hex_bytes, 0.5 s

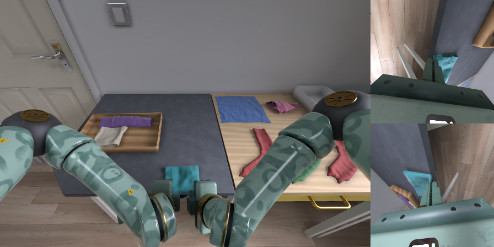R 27 480 199, -25 78 57, 2 60 -80, 3. L -60 486 202, -1 83 56, 0 -56 83, 3. Base. Head 0 42. Camera 502, 0 67 74, 100 0 0

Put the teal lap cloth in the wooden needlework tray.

79F6DF703800800800FEE8129046DC800800800FF0800800800800800
